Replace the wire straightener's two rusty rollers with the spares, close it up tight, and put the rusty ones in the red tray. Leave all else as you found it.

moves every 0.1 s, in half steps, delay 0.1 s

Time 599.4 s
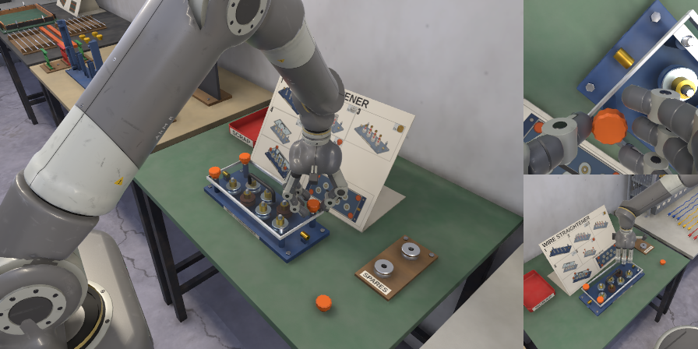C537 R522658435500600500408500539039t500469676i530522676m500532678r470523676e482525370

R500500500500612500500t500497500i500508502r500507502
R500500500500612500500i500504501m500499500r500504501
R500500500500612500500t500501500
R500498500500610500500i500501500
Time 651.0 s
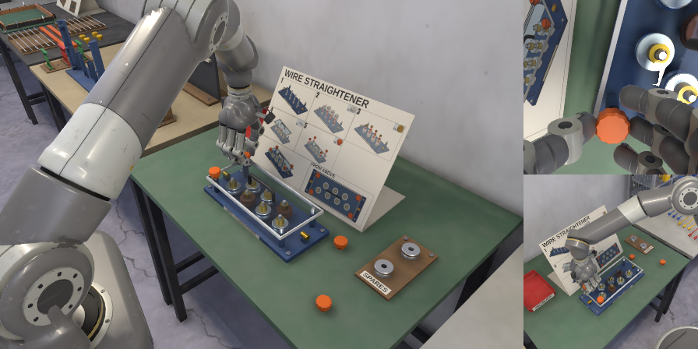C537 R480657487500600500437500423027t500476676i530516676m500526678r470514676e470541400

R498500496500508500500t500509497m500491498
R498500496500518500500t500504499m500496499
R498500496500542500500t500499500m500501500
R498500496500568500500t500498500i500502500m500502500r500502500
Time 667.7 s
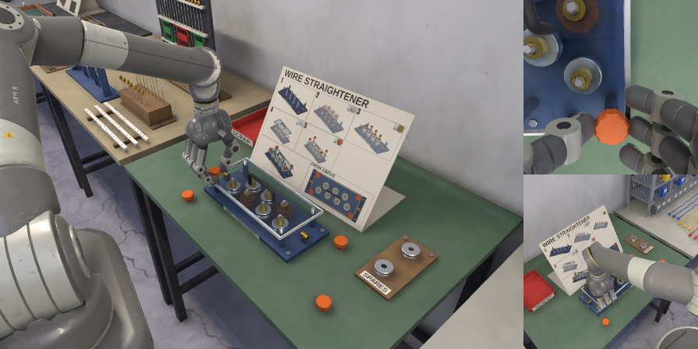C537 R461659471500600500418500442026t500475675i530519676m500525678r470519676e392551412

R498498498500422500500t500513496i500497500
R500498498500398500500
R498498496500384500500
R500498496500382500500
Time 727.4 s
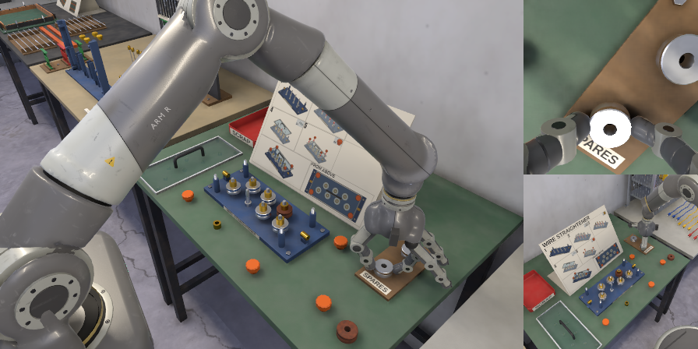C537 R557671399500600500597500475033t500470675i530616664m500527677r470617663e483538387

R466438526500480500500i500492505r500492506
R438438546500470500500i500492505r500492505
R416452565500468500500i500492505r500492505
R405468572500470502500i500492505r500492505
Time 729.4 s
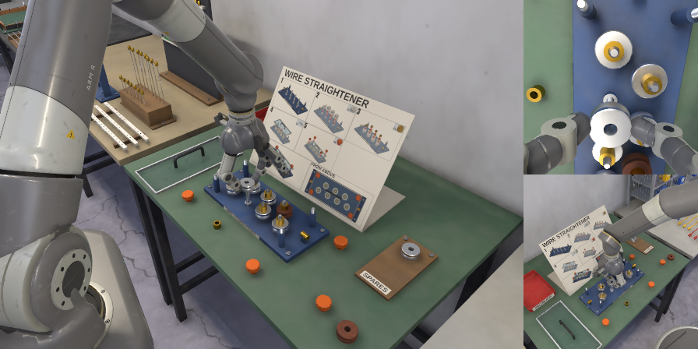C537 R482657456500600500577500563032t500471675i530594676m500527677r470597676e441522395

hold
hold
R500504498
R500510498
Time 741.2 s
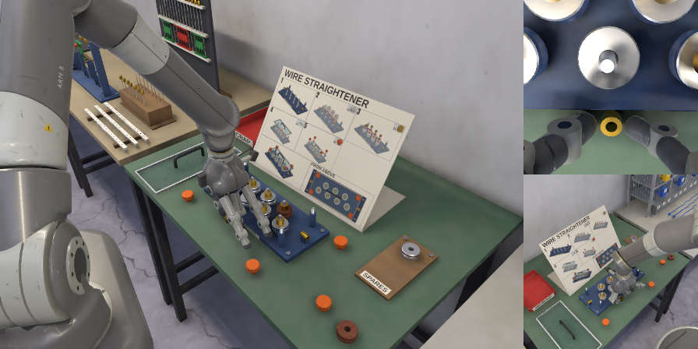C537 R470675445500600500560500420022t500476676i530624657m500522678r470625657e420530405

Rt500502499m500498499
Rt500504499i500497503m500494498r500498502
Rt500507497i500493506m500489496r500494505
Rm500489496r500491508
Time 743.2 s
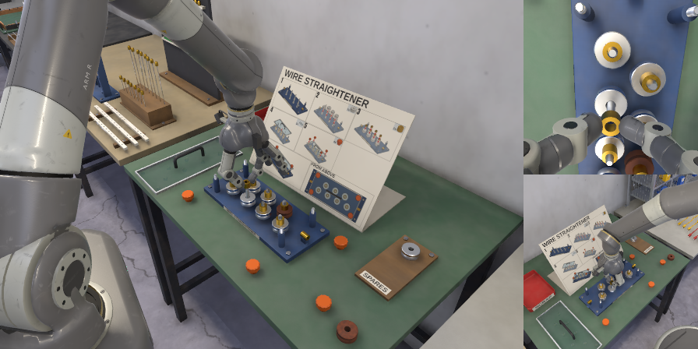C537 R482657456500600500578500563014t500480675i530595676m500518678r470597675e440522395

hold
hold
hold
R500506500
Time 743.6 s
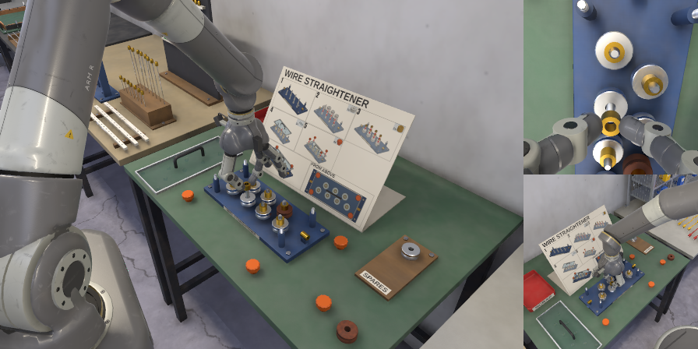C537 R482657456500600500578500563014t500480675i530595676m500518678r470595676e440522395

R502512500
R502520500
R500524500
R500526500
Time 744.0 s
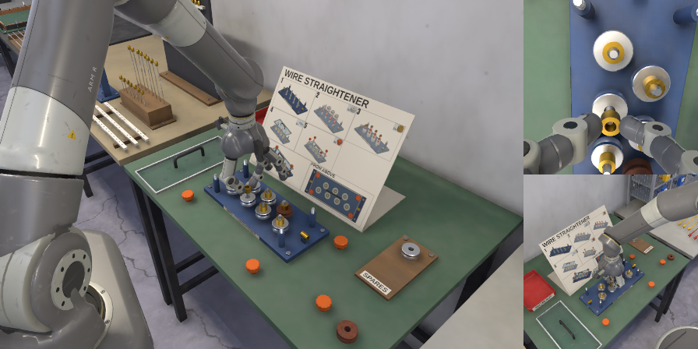C537 R482661456500600500578500563014t500480675i530595676m500518678r470595676e441524397

R500524500
hold
R500504498
hold
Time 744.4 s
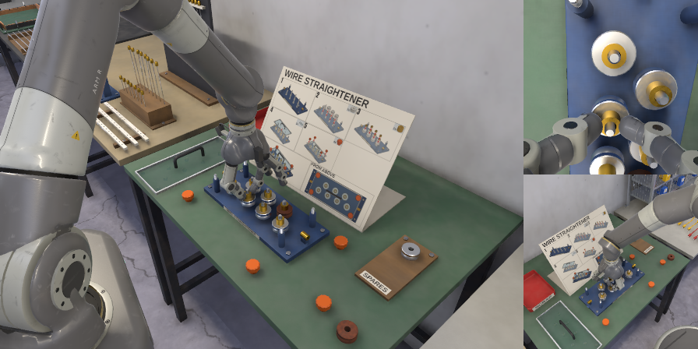C537 R482664456500600500578500563014t500480675i530595676m500518678r470595676e442525399

hold
Rt500505498m500492497
Rt500502499m500497499
Rt500499500m500501500
Rt500498500m500502500
Rt500496500m500503500
Rt500495500m500504500
Rt500494500i500515492m500506500r500514493
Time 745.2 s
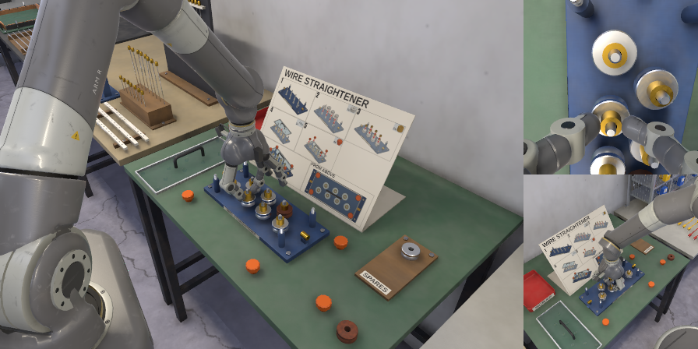C537 R482665456500600500578500563021t500477676i530595676m500521678r470595676e442525399

Ri500517491r500517491
Ri500517490m500503500r500521488
Ri500515489r500518488
R500496500i500513490r500513490
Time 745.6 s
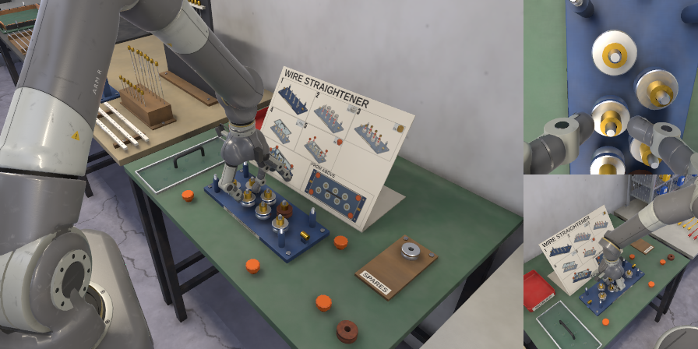C537 R482665456500600500578500563029t500473676i530614666m500526678r470617664e442525399

R500478500i500510492r500507494
R500462500500506500500i500506495r500504496
R502458498500536500500
R504466498500570500500r500504496
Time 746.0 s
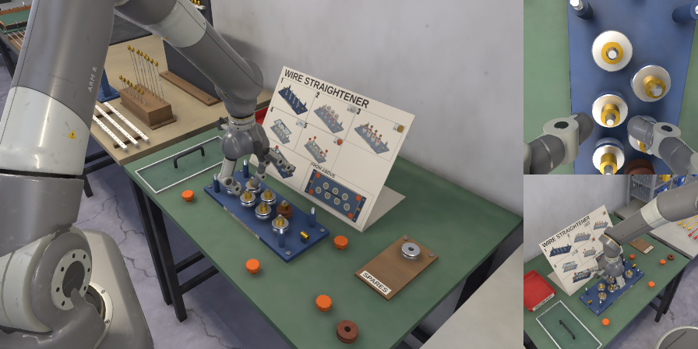C537 R482658456500600501585499553030t500472676i530624658m500526678r470621660e439522396

R510474495500592500500i500501499r500505496
R517478492500604500500
R527480487500608500500r500504497
R532484483500608502500r500501499e473510515
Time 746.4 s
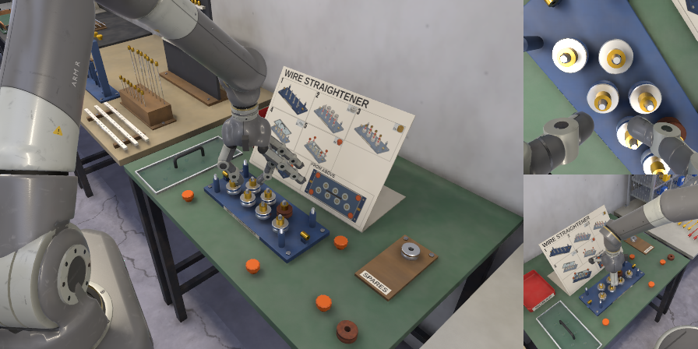C537 R486653454500600500598500479030t500472676i530625657m500526678r470625656e433522397

R540488478500606500500
R544492477500606500500
R548496475500606500500
R548502475500606500500
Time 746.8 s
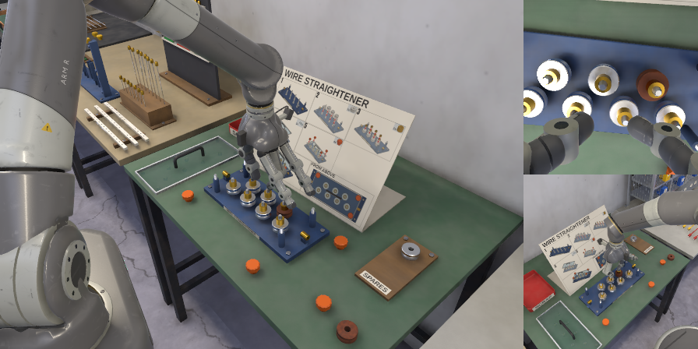C537 R496651449500600500551500414030t500472676i530625657m500526678r470623658e429526401

R542506478500606500500
R534508482500606500500
R527512487500606500500
R521518490498604500500
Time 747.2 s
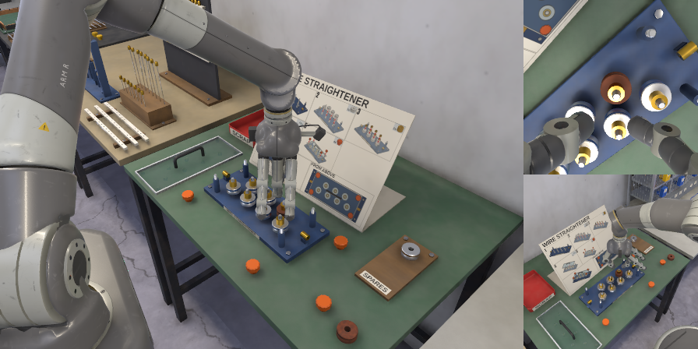C537 R503652445500600501471500404030t500472676i530625657m500526678r470623658e426534408

R513524493498598498500e474556539
R508530495500582498500e473554535
R502538498500546500500
R500542498500514500500
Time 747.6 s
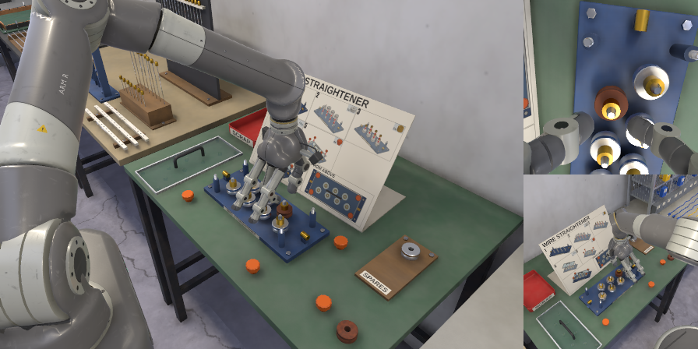C537 R505659444500600500423500436030t500472676i530625657m500526678r470623658e423545415

R502534498
R500520498
R500508500
R500502500
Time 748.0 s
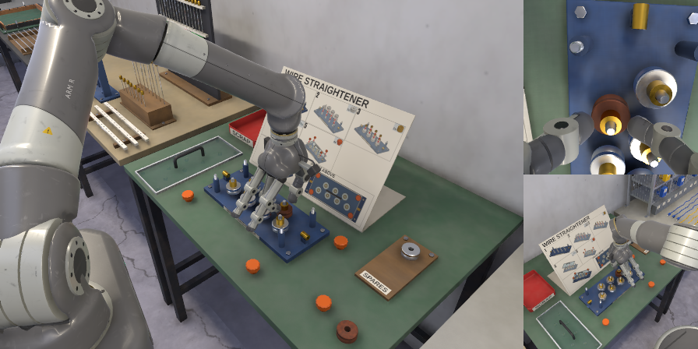C537 R506664444500600500422500437030t500472676i530625657m500526678r470623658e423548417

hold
hold
Rt500504500m500495500
hold
Rt500504500
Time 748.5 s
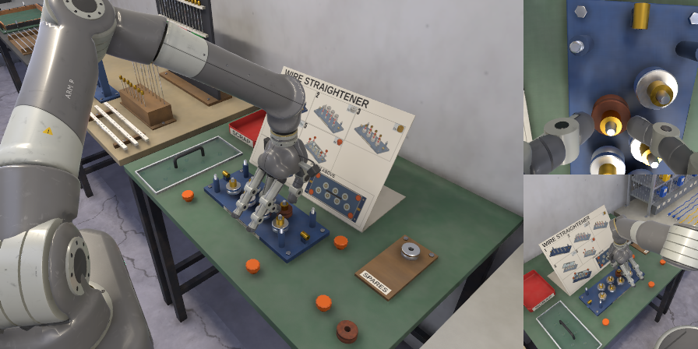C537 R505664444500600500423500437024t500475676i530625657m500523678r470623658e423548417

Rt500504500m500495500
Rt500504500m500496500
Rt500504500
Rt500502500i500499501m500496499r500501499
Rt500504498i500494505m500492497r500498501
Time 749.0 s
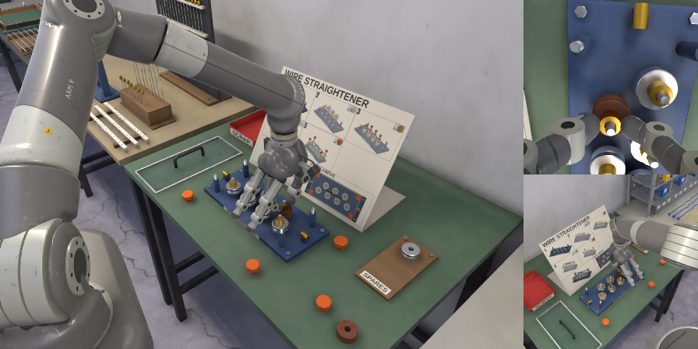C537 R505664444500600500423500437017t500478676i530625657m500519678r470623659e423548417

Rt500506497i500493506m500488495r500494505
Ri500492506r500491507
R500492500t500507498i500492506r500493505
R500476500i500492506r500495504
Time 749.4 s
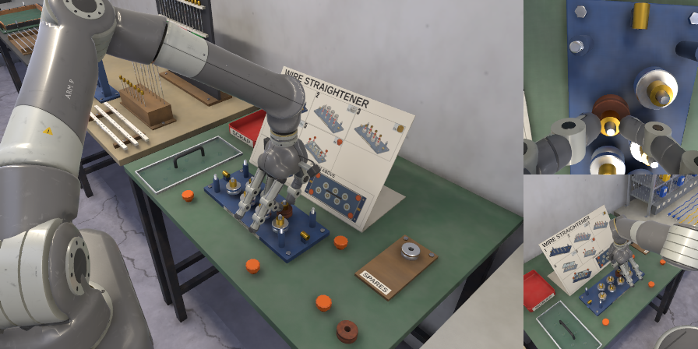C537 R505664444500600500423500437015t500479675i530616664m500517677r470611668e423547417

R500462498i500492505r500498501
R502454496i500492505
R508460475i500492505
R520470440i500492505r500496502
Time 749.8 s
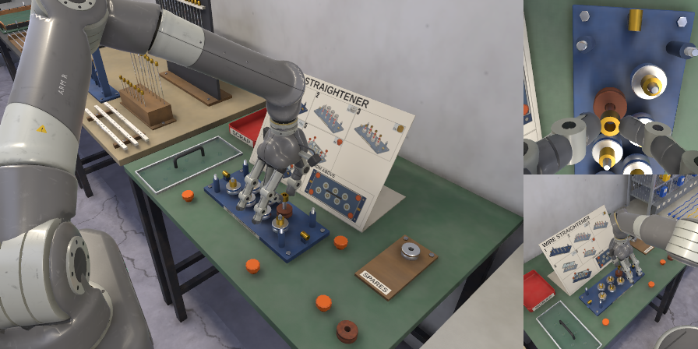C537 R506655442500600500423500437015t500479675i530606670m500517677r470608670e422542413

R529488411i500492505r500494503
R533508394i500492504r500494504
R533524388r500494503
R533530388
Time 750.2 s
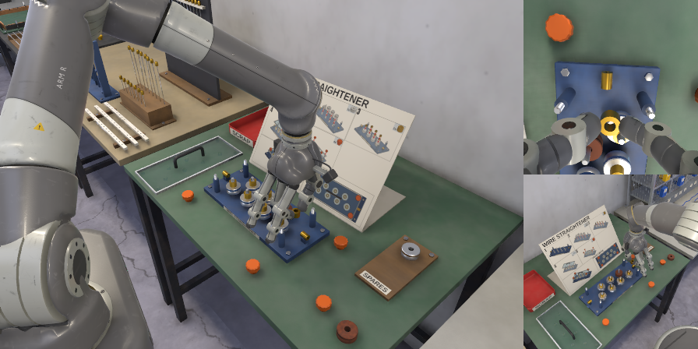C537 R513656420500600500423500437015t500479675i530597675m500517677r470602673e429535409

R531540394i500497501r500498501
R528554405m500489497r500497501
R521560432
R509560467
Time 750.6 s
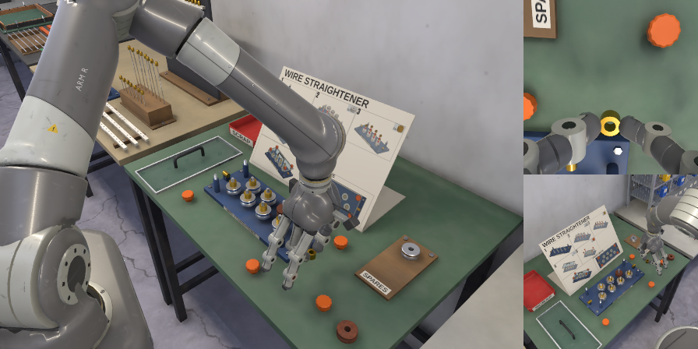C537 R519667400500600500423500437015t500479675i530594676m500517678r470597675e442537408

R501548490m500489496r500497501
R500532498
R500516500
hold
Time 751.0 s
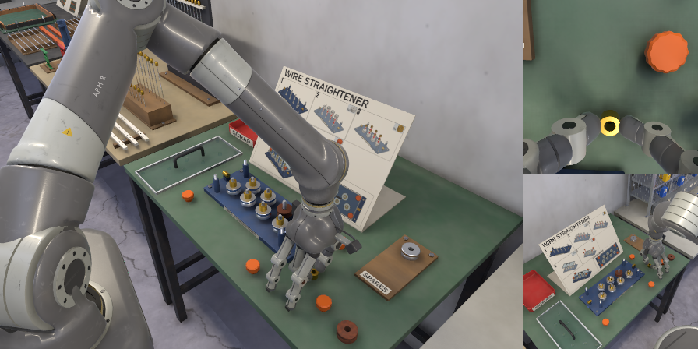C537 R519675398500600500423500437015t500479675i530594676m500517678r470595676e445541411

hold
Rt500505498m500492497
Rt500502499m500497499
Rt500499500m500501500
Rt500498500m500502500
Rt500497500m500503500
Rt500495500m500504500
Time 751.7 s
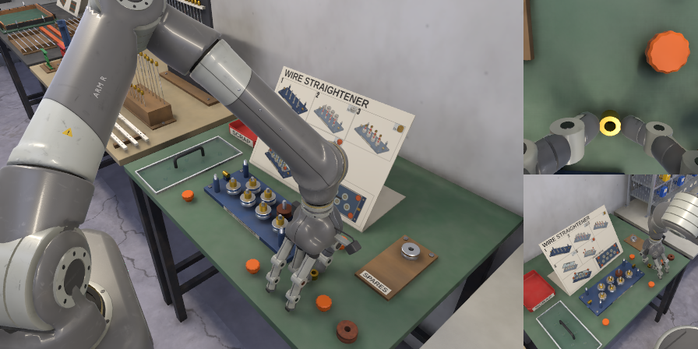C537 R519675398500600500423500437019t500477676i530594676m500520678r470595676e445541411

Rt500488500i500514493m500513500r500514492
Ri500520489r500520489
Ri500522487r500520488
Ri500516489r500517488
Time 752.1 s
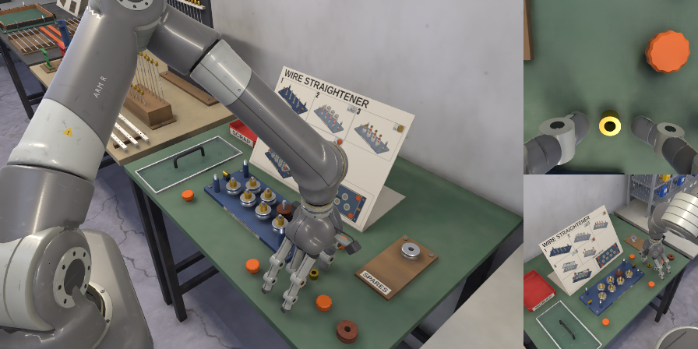C537 R519675398500600500423500437041t500467676i530612667m500531678r470612667e445541411

Ri500511491r500512491
Ri500507494
R500498500r500504497
R500480500i500503498r500501499
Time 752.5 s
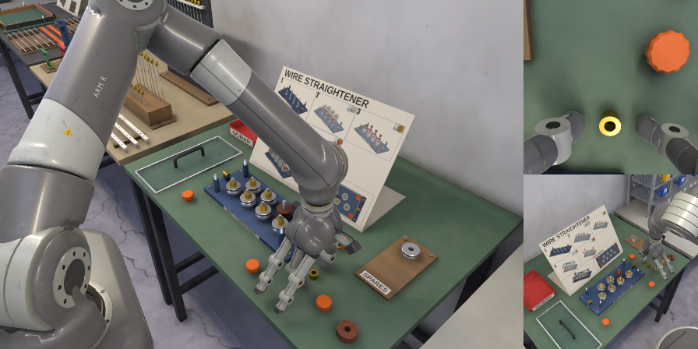C537 R519675398500600500423500437044t500465676i530623658m500533678r470624658e445541411

R500460504
R494440521
R486428542r500502498
R479434570i500501499
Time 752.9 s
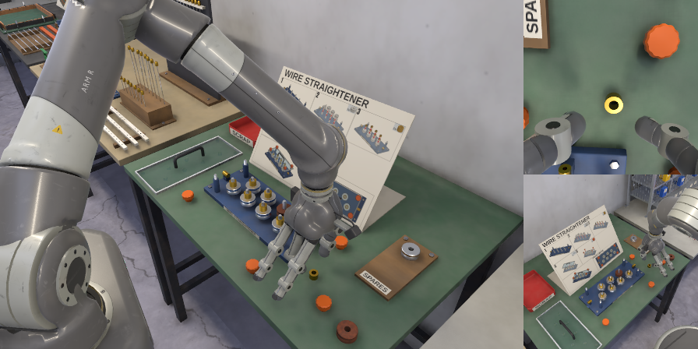C537 R518663403500600500423500437044t500465676i530623658m500533678r470623659e438535408

R473450593
R468466604i500502498
R467474608
R467482610
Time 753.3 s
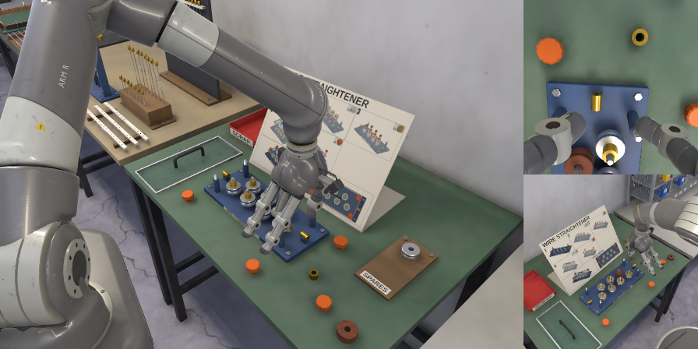C537 R511654425500600500422500437044t500465676i530623659m500533678r470623659e427535409

R469492606
R476516581
R483538554
R492546525
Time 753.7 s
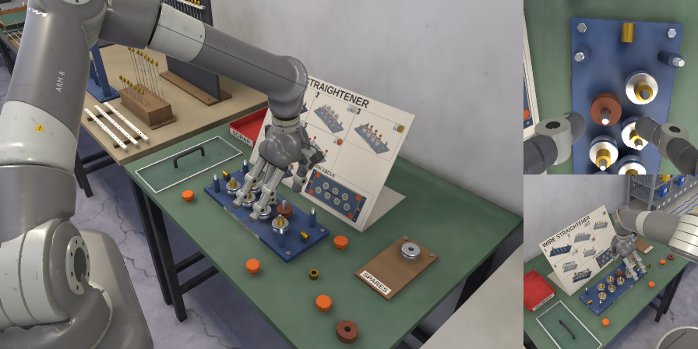C537 R506657443500600499422499437044t500465676i530623659m500533678r470623659e423543414

R499544506
R500542498
R502540498e505526514
R500532500
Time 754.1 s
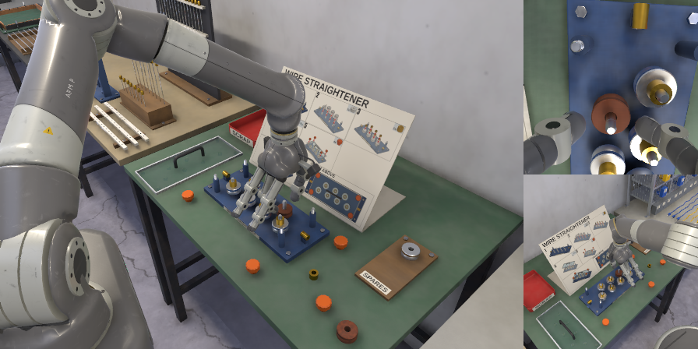C537 R505666444500600499422500437044t500465676i530623659m500533678r470623659e424548417

R500520500
hold
hold
R500500500
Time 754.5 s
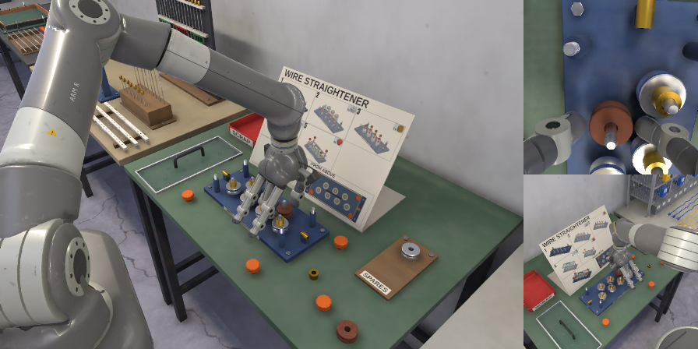C537 R505669444500600500423500437044t500465676i530623659m500533678r470623659e424550418

hold
Rt500504500i500502498m500496500r500502498
Rm500495500
Rt500505500m500495500
Rt500504500m500499500
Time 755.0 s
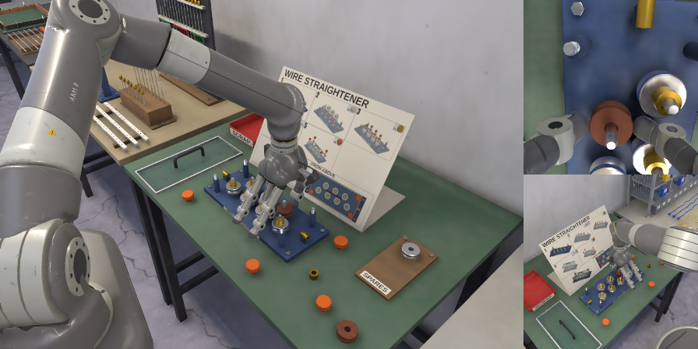C537 R505669444500600500423500437038t500468676i530622660m500530678r470622660e424550418

Rt500502500m500495499
Rt500506498i500499500m500488496r500499500
Rt500510497i500495504m500481494r500495504
Rt500512496i500493506m500481493r500493506
R500496500t500512496i500494505m500481494r500494505
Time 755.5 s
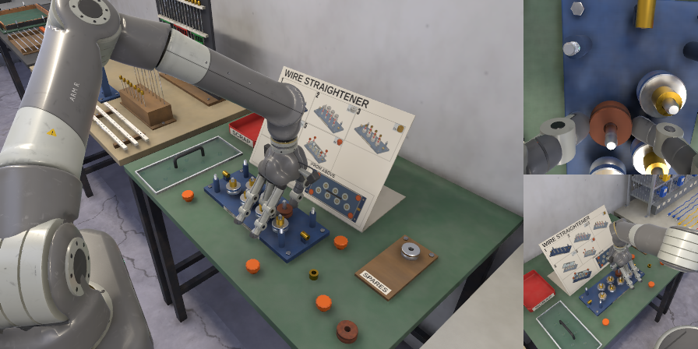C537 R505669444500600500423500437034t500470675i530615665m500528678r470615665e424550418

R500482500i500495503m500481494r500495503
R500466500i500495503r500495503
R500458498
R500456498
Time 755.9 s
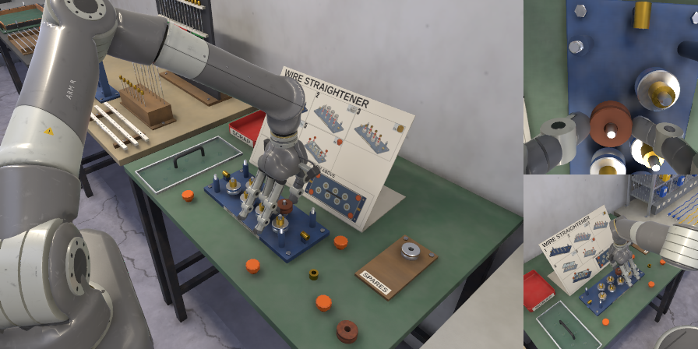C537 R505663444500600500423500437034t500470675i530604673m500528678r470604673e423547416

R498454500500490500500
R488454501500474500500
R454460503500450500500
R416472505500432500500
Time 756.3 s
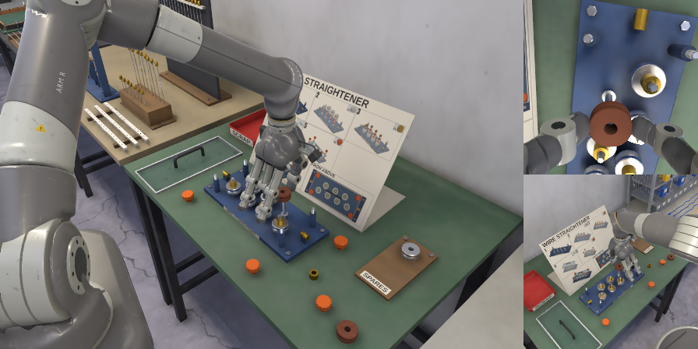C537 R501654444500600500437501422034t500470675i530603674m500528678r470603674e420538411

R390492505500430500500
R382510506498434500500t500512497i500505497r500505497
R382524506498436500500
R386532506498436500500
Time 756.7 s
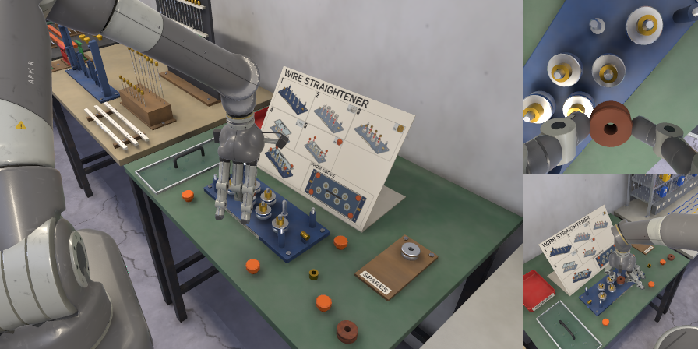C537 R476655445501600500485500401034t500470675i530605672m500528678r470605672e409528401

R400550502500428502500
R420568502500426502500
R456570502500444502500
R484560500500468500500
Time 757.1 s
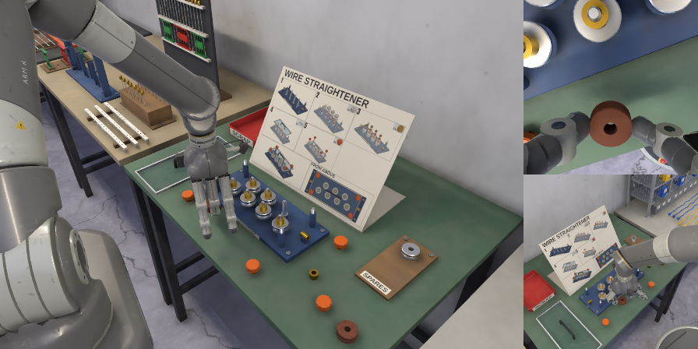C537 R459669446500600500535500406034t500470675i530607671m500528678r470607671e407528401

R498540500500486500500
R500522500
R500510500
hold
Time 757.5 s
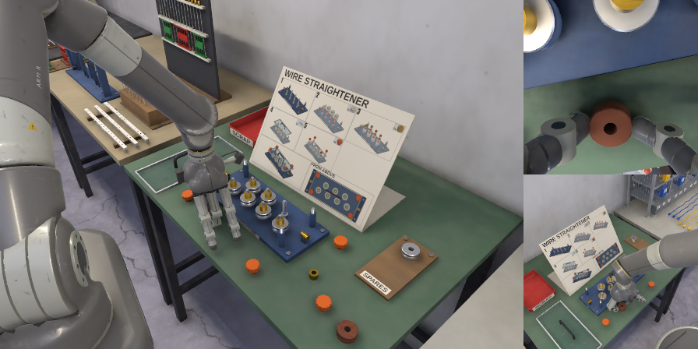C537 R458675446500600500541500409034t500470675i530607671m500528678r470607671e409531404

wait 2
Rt500506498m500490497
Rt500499500m500499500
Rt500498500m500501500
Rt500497500m500503500
Rt500497500m500504500
Rt500495500i500505497m500506500r500505497
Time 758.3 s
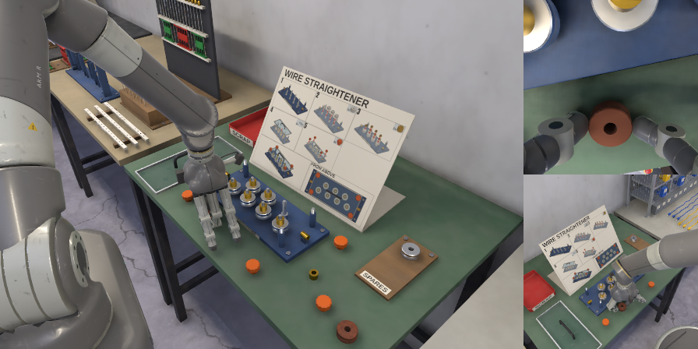C537 R459675446500600500541500409040t500467676i530607671m500531678r470607671e409531404

Ri500511492r500511492
Rm500503500
Ri500507495r500507495
Ri500505495r500505495
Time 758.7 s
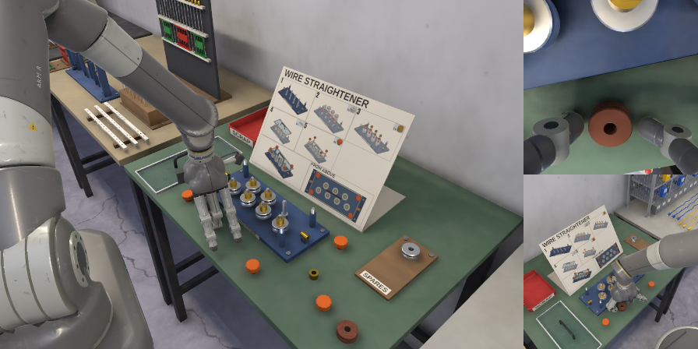C537 R459675446500600500541500409049t500463676i530617664m500535678r470617664e409531404

R500490498i500506495r500506495
R500470498i500507493r500507493
R504446498500506500500r500506495
R510430497500516500500i500502498
